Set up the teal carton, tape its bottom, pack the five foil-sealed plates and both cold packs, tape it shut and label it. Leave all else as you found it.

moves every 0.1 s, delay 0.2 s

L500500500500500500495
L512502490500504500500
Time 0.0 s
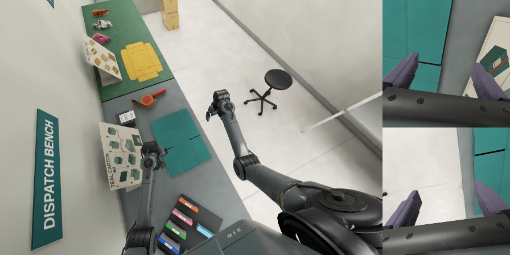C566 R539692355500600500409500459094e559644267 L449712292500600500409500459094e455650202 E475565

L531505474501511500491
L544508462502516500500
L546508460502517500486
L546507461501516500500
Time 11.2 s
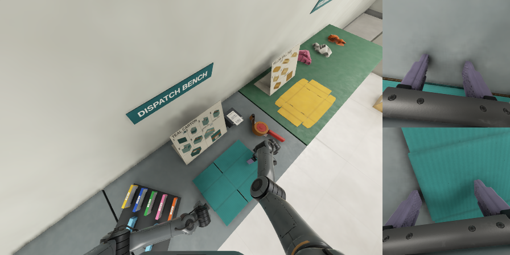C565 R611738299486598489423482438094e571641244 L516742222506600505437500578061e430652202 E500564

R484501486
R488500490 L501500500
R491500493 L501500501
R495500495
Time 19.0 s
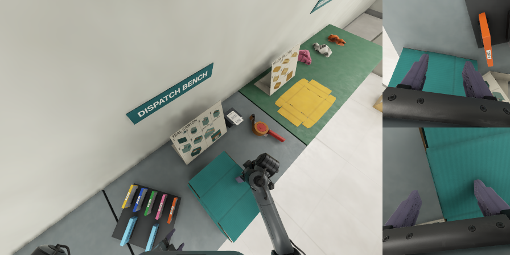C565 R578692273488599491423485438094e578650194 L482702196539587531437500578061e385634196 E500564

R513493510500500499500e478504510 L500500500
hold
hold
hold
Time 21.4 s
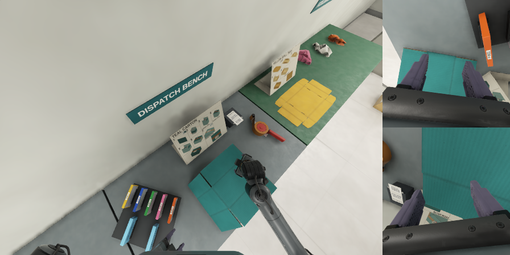C565 R565681283517590540465543417082e607637187 L482702196539587531437500578061e385634196 E500564

R483491512516475497500e546457539
R484491511516474498500e532465524
R487491511516473498495
R487492510516473500500
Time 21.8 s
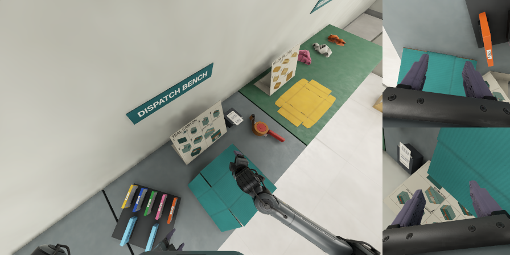C565 R557677288503577564499564423079e627620202 L482702196539587531437500578061e385634196 E500564

R488491511515473502497
R489491510514472503500
R490491509513471504497
R490492507512471506500
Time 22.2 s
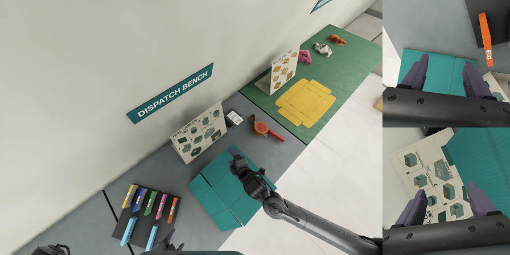C565 R552674292477562575523578442071e635608203 L482702196539587531437500578061e385634196 E500564

R490492505511472508497
R490492502509472510500
R490492500507472512496
R491492498506473514500
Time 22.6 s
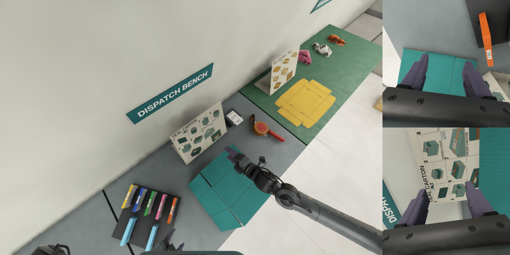C565 R547670295436543564534590473065e639600207 L482702196539587531437500578061e385634196 E500564

R490491496505474516500
R493493496504481513500
R497496498502492507500
R499499499500498502500
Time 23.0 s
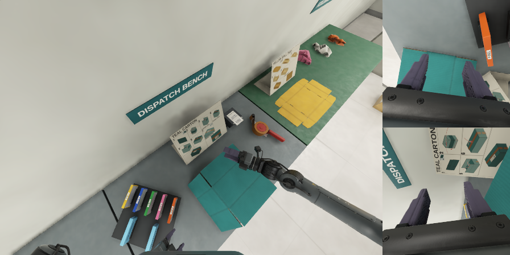C565 R543667293410522539521598492061e637604212 L482702196539587531437500578061e385634196 E500564

hold
hold
B498499496
B492497485
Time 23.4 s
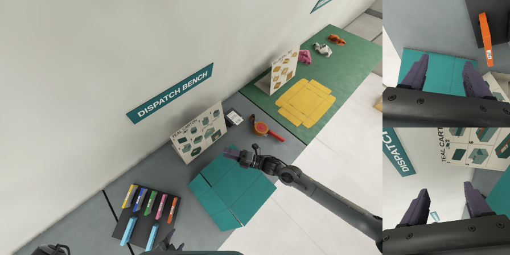C565 R543666293409521537519598492061e637604212 L482702196539587531437500578061e385634196 E500564

B484495470
R501501498 B476493457
B469491446
B465490437
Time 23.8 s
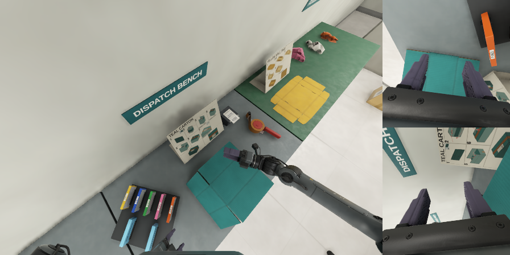C565 R543666293409521537519598492061e637604212 L482702196539587531437500578061e385634196 E500564

B462489432
B460489429
B461489430
B464490434
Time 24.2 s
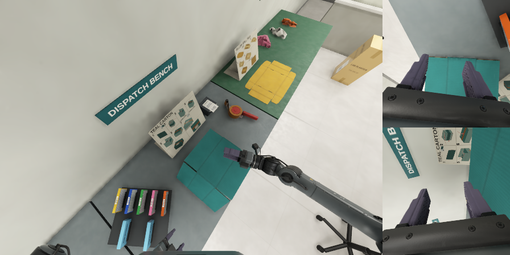C565 R543666293409521537519598492061e637604212 L482702196539587531437500578061e385634196 E500564

B468491441
B473492451
B479493463
B487496477
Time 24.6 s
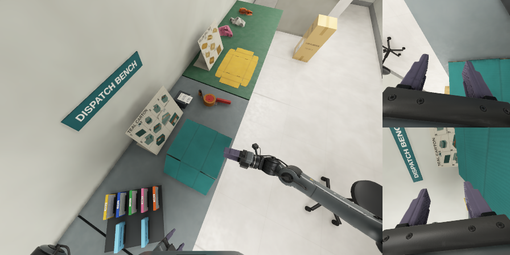C565 R543666293409521537519598492061e637604212 L482702196539587531437500578061e385634196 E500564

B495498491
hold
hold
hold
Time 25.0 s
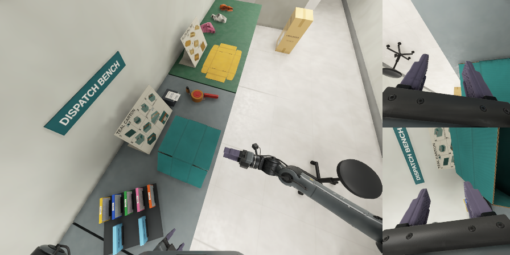C565 R543666293409521537519598492061e637604212 L482702196539587531437500578061e385634196 E500564

hold
hold
R500503500 L499498513496503497504
R500507500 L497496526492507494500
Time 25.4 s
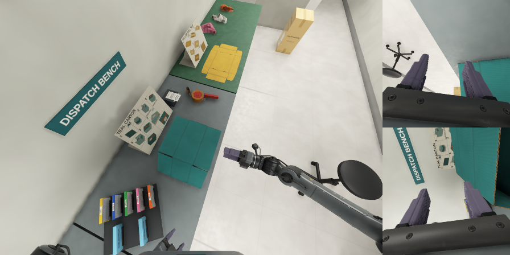C565 R543666293409521537519598492061e637604212 L482702196539587531437500578061e385634196 E500564

R498507502 L494494533490509494507
R499508500 L495493531490509494500
R501508499 L494493529490509494500
R500507499 L493492529490510494500
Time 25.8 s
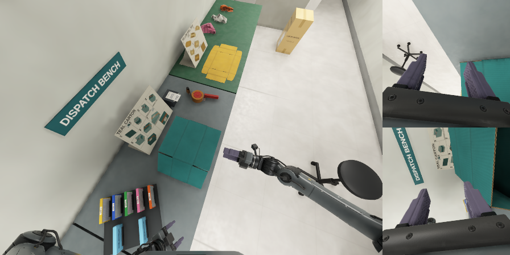C565 R543670293409521537519598492061e636606212 L481700208549586515447515583068e373621214 E500564

R500508500 L492491531490511494503
R500510500 L490487537488513494500e495471539
R500511500 L487484542487515495504e499472541
R500511501 L483480546488517496500
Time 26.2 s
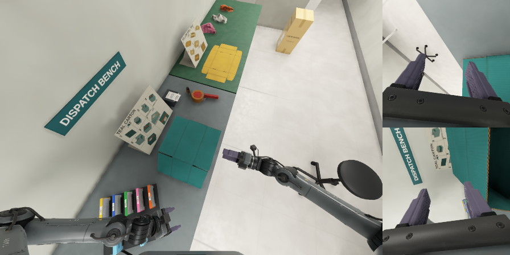C565 R543673293409521537519598492061e634609213 L479696220557582497461530587071e367608230 E500564

R500512500 L482477546488518498503
R499512500 L480475546490517500500
R500512500 L478473546493517501503
R500512499 L475472545496515503500
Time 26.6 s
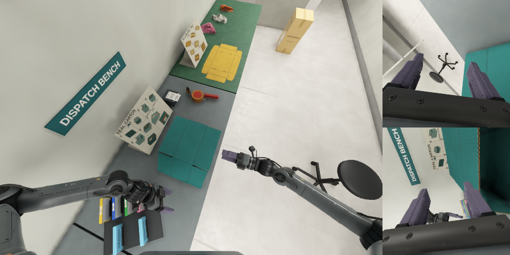C565 R543678293409521537519598492061e632612213 L472687240556577469484546587078e370598245 E500564

R500512500 L474472544499514505503
R500512500 L471473544503511507500e509474524
R500512500500499500500 L469474544506509509503
R499512499 L465475543510506511500
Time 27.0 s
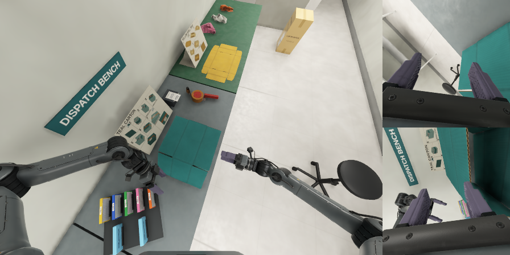C565 R543683293409521537519598492061e630615214 L461675260543578455501549587084e374588256 E500564

R500512500 L462477542513503513504e498464507
R500512500 L459478541517499516500e495457502
R500512501 L457478542520496518503e494458497
R500512500 L456480540521494519500e496463495
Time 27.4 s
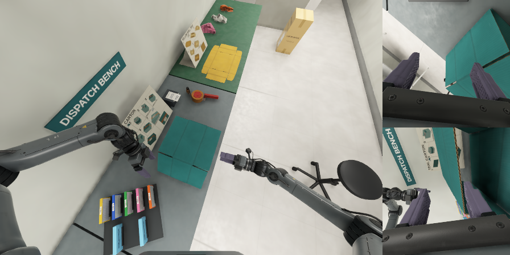C565 R543689293409520536519598492061e628618215 L445664279525591468499534594091e373573259 E500564

R500512499 L459482536521493518500e497471494
R500507499 L475489522513495511500
L492496507504498504500
hold
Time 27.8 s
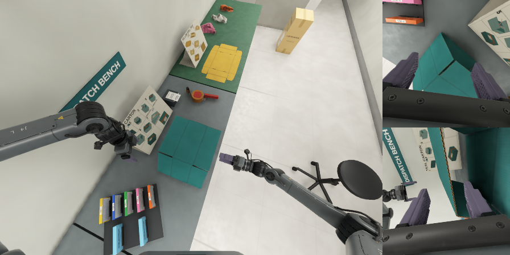C565 R542694293409520536519598492061e626620216 L426656296501600499485501599094e371561256 E500564

R500500500
L500501499
hold
hold
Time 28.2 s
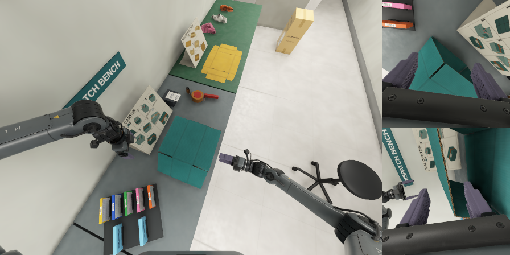C565 R542694293409521536519598492061e626620216 L426656296500600500485500599094e371561256 E500564

L500501499
hold
L500501500
hold
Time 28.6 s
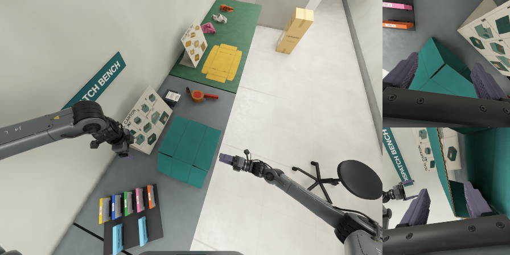C565 R542694293409521536519598492061e626620216 L426656296500600500485500599094e371561256 E500564

hold
R488504515500499500495
R476508528500499500486
R468505527
R471502515500500499472
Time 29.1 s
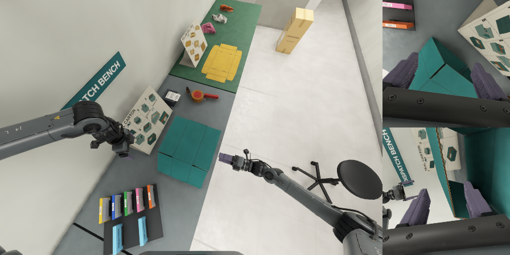C565 R539695297409520536519598492061e621624221 L426656296500600500485500599094e371561256 E500564

R478498508500500499500
R485495505500500500460
R493497503500500500467
hold
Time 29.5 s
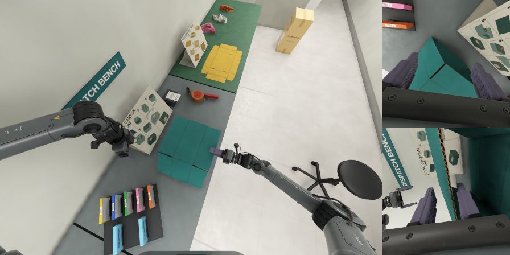C565 R527695304409521535519598493019e616628226 L426656296500600500485500599094e371561256 E500564

hold
R500500499
R500499499
R501495500499500498500
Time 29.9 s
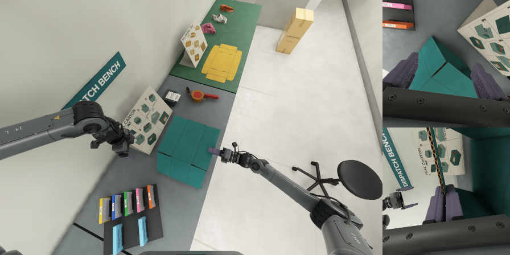C565 R527695304409520535519598493007e616628226 L426656296500600500485500599094e371561256 E500564

R507480505497498492500
R515465511495497486500
R523461517495495483500
R526464517495493483500
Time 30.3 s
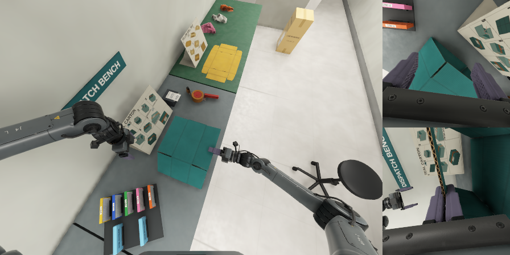C565 R530687307411532532530595489007e622620227 L426656296500600500485500599094e371561256 E500564

R527466517495492482500
R527468517496491481500
R525471517497490481500
R521473516497490480500
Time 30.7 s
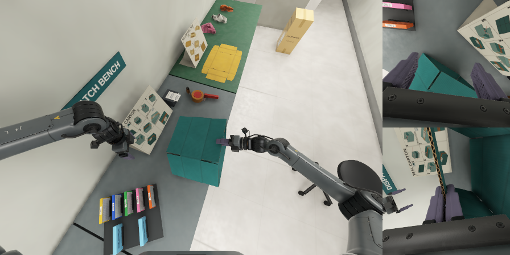C565 R541671314420557518555582487007e629605237 L426656296500600500485500599094e371561256 E500564

R513475513498490479500
R504478509499490479500
R485483506500490480500
R467488504500491481500e468479544
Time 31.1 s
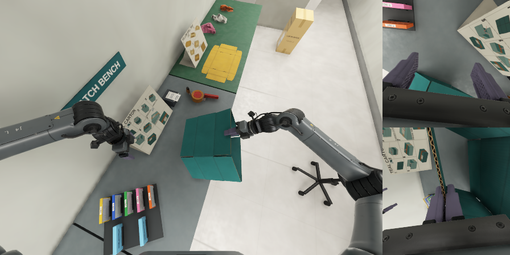C565 R548661319436576505576565493007e624595252 L426656296500600500485500599094e371561256 E500564

R456493501501492484500e465472544
R454496498501493487500e463474538
R452500496502494491500e461484532
R451503495501494494500e461485527
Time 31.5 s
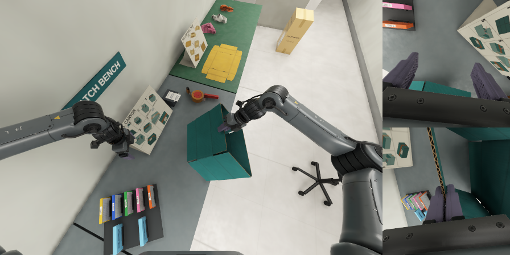C565 R533656320458591498590542503007e609585270 L426656296500600500485500599094e371561256 E500564

R452506494502495495500e460492523
R452508494502496496500e460499518
R451511493501497498500e459504515
R452512493500498499500e458508512
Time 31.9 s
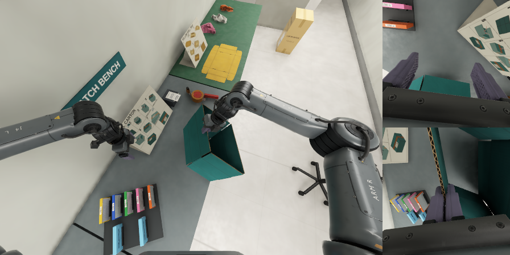C565 R509658318468595496594532512007e591581281 L426656296500600500485500599094e371561256 E500564

R449516492500498500500
R447519491
R457518492500499501500
R472514495500499501521
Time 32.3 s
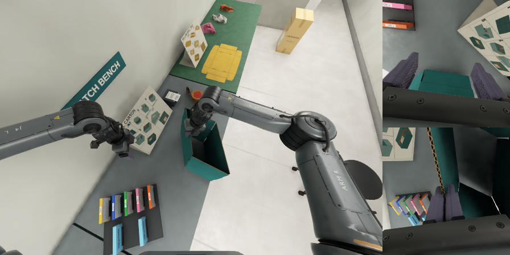C565 R486665314471595495594530514007e571585285 L426656296500600500485500599094e371561256 E500564

R486508498
R497508499
hold
hold
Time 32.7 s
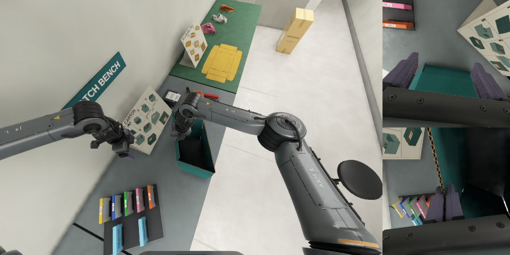C565 R478668313471595495594530515011e563586285 L426656296500600500485500599094e371561256 E500564

hold
R500499501500500501500
hold
hold
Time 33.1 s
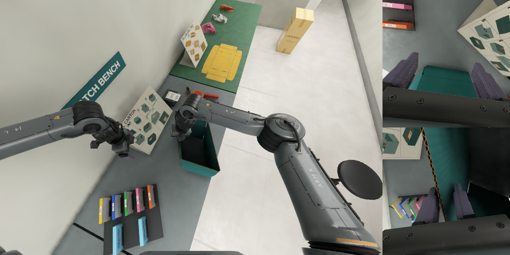C565 R479669313470595495594531515028e564587285 L426656296500600500485500599094e371561256 E500564

hold
R508477501
R515457502500500499496 L503499501
R519458500500502496500e513466505 L516494507500503500500
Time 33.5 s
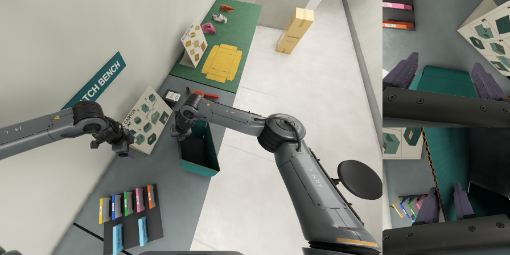C565 R480665313469595495594531515028e566586286 L426656296500600500485500599094e371561256 E500564

R519469493499504493490e506461505 L528490513500506500500e523489524
R521475490499505491500e504460502 L539486518500507500500e531482530
R522479490500505491484e503461500 L545484520500508500500e538479532
R522480491501505492500e506463498 L547484521500508500500e543480531
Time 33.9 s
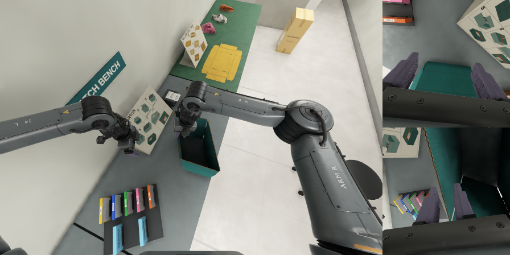C565 R488650311478597496597522510018e570570287 L438652301500600500492500600094e380556265 E500564

R522480493502506494496e509464496 L548483522500509500500
R522482493502507494500e508468495 L547483521500509500500
R521485492501509493495e504471495 L547483520500509500500e544486520
R520489491500512492500e496471495 L547484521501508500500e545486516
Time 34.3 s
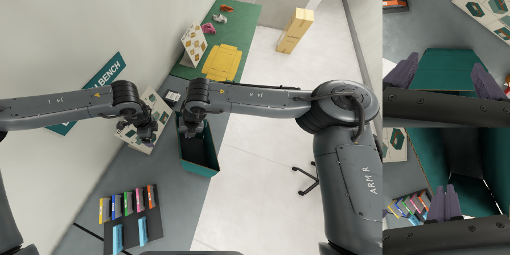C565 R499641306489599500599511499000e574554286 L461644311500600499507501600094e399549277 E500564

R518493491499513491500e490472494 L544485520501508500500e544490514
R511497494499509494500e491483497 L527491512500505500500e527495507
R503499498 L508497504
hold
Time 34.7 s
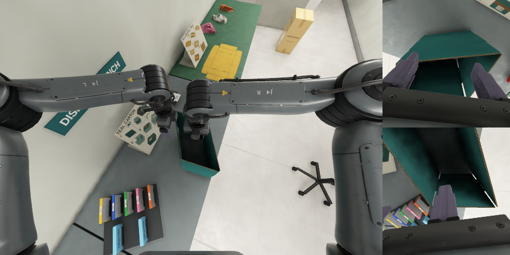C565 R505638303500600501599500484000e572543283 L476639318500600500516500599094e416545283 E500564

hold
L500500500
hold
L500499500
R499500500 L499499501
hold
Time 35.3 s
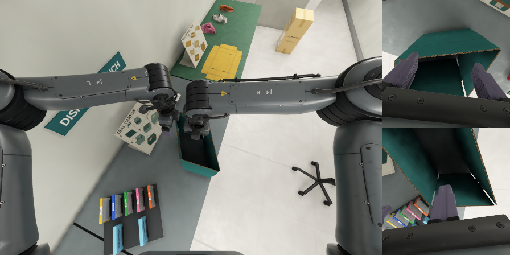C565 R505638303499600500599501484000e572543283 L476639318500600500516500599094e416545283 E500564

hold
hold
B500499501
B500493507
B501480517
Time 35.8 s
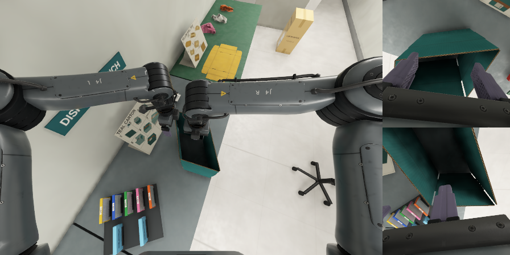C565 R505638303499600500599501484000e572543284 L476638318500600500516500599094e416545283 E500564

B501466529
B502454539
B502446546
B502442550
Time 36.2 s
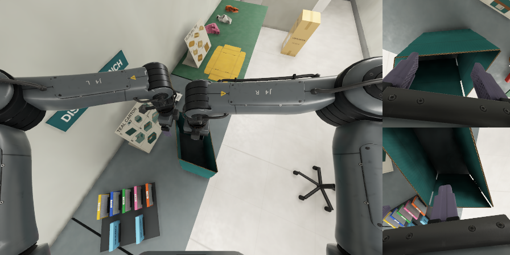C565 R505638303499600500599501484000e572543283 L476638318500600500516500599094e416545283 E500564

L501500500 B503441550
B503445547
B502452542
B501461534
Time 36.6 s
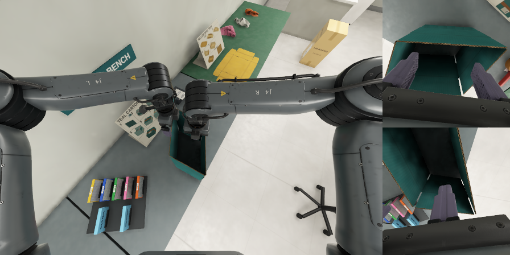C565 R505638303500600500599500484000e573543285 L476638318500600500516500599094e417545281 E500564

B501473523
B500487511
hold
hold
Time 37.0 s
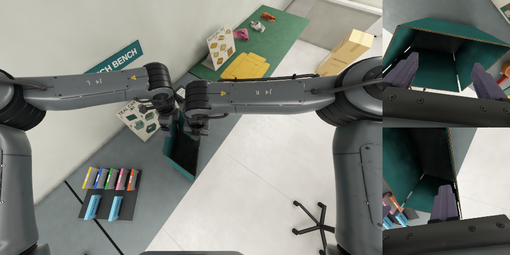C565 R505638303500600500599500484000e572543284 L476638318500600500516500599094e416545283 E500564

hold
hold
hold
R499524500 L499524500
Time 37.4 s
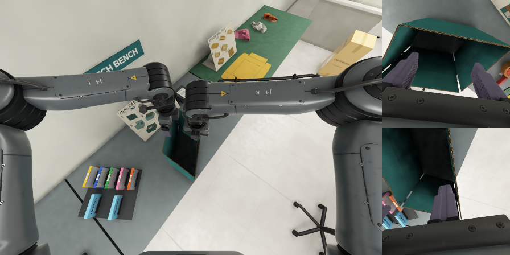C565 R505638303499600500599501484000e572543283 L476638318500600500516500599094e416545283 E500564

R498544500500500499500 L498544500
R499534499 L498534499
R499510501500500500500 L499510501
hold
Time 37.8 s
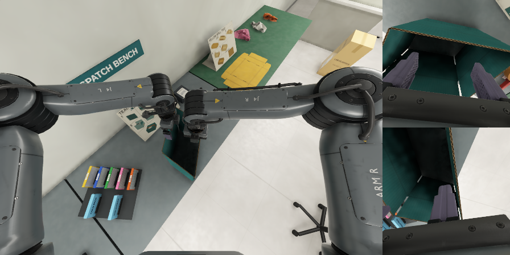C565 R504651303500600500599500484000e569551286 L475651318500600500516500599094e417552285 E500564

hold
hold
L500500500
R501500500
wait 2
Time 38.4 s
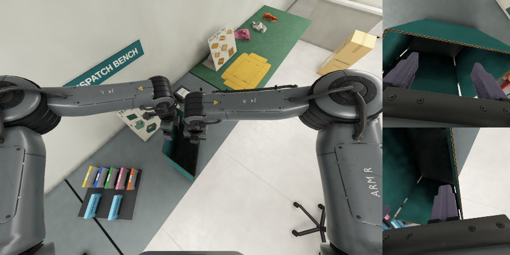C565 R504651303500600500599500484000e569551286 L475651318500600500516500599094e417552285 E500564

hold
R499518499500501500500 L499518500500501500500
R499535499 L498535500
R506535497 L492535500e499516502
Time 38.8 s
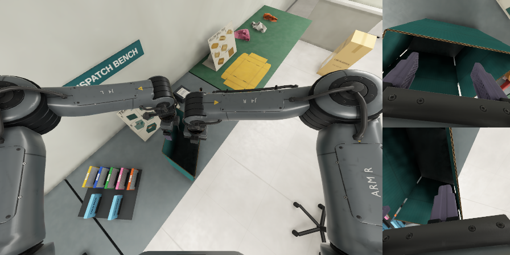C565 R504654304500600500599500483000e569553286 L475654319500600500517500599094e417554285 E500564

R514524498 L486524503
R527514496e522503498 L474514506
R535506494e532496495 L464507506
R532504495 L468503505
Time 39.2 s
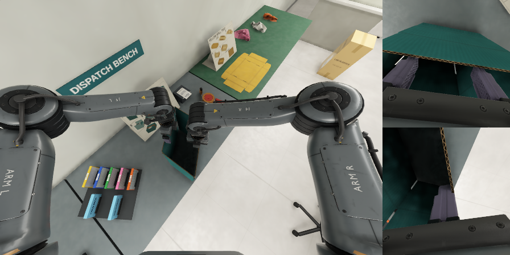C565 R513666302500600500599500483000e573559286 L467666320500600500517500599094e414560285 E500564

R524503495 L477503502
L488501502
R502500500 L499501500
R489499502 L512499498
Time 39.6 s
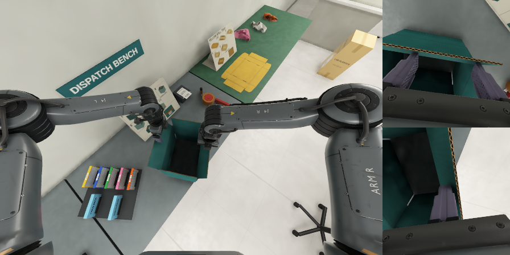C565 R520666301499600500599501483000e582558285 L459666321501600500517500599094e408559283 E500564

R480497503 L521496496
R482489503 L518488497
R488479502 L512479498
R493471502 L507471500
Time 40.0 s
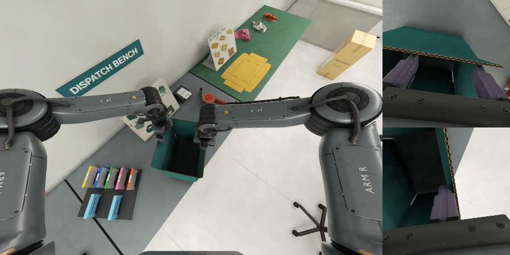C565 R513662302500600500599500483000e576558286 L466662320500600500517500599094e412559284 E500564

R494471498500500501500 L505472501e502481498
R484482487501500506500 L509482508
R473494475503500512500 L515494517
R468500469503500514500e510507499 L517500520
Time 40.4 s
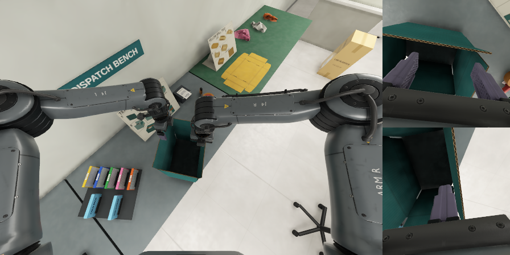C565 R507653298494600502598506483000e577553285 L470653323500600500517500599094e414553284 E500564

R467499469503500515500 L518499521
R467499470503500515500 L517499522
R467499469503499515500 L518500521
R466498469503499515500 L517500521
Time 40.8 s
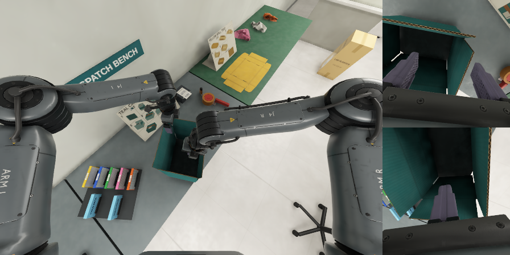C565 R494652286474596506595526484000e580557285 L477653331500600500517500599094e425554287 E500564

R467498469503500515500 L516500521
R467498469503500515500 L516500521
R470498471503500514500 L516499520
R482499483502500508500 L510499512
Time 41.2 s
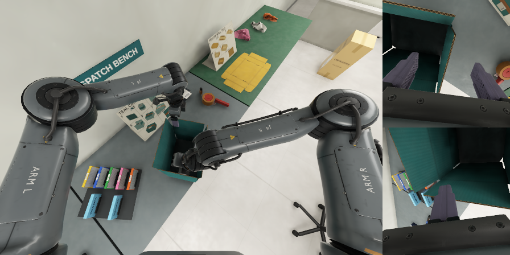C565 R477651271451586511585550487000e579566286 L485652341500600500517500599094e438557288 E500564

R495500495 L503500504
hold
R500500500
R500500497e498498500 L500501497
